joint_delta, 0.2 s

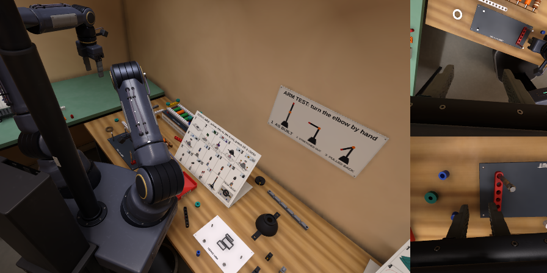R joints -52 73 -21 95 13 28 57, 386 83 92, 0 0 -100, 44 90 0, 30. L joints 1 14 -1 81 -22 84 -15, 457 321 458, 0 3 -100, -26 -97 -3, 74. Torso joints 576. Base. Camera -290 -400 930, 74 18 -65, 31 -94 10

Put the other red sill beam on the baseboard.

R534439504603467444428500 L484540518535483435470466 B500500500
